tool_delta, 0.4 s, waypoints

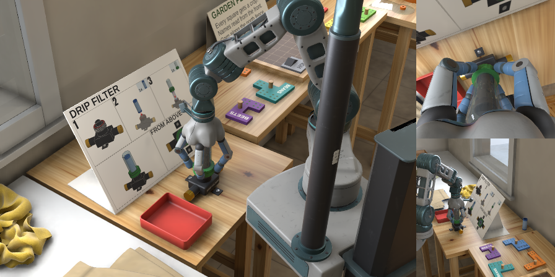R -11 1022 1226, 0 100 0, 98 0 -19, 55, tips 0 -37 157, 37 0 157, 0 37 157, -37 0 157. Base. Camera 1099, 0 61 80, 100 0 0

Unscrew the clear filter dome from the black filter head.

R500501498500500536507t500497500i504500500m500503500r497500500 B500500500
